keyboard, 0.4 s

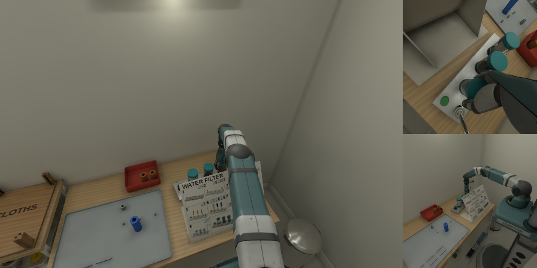R 163 813 751, 55 80 24, -73 60 -32, 69, tips 16 44 123, 23 126 114, 3 130 119. Base. Camera 940, 0 62 78, 100 0 0

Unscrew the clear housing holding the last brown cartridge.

> a20 w15 q43 x15 index 0 2 -1 middle 1 -2 0
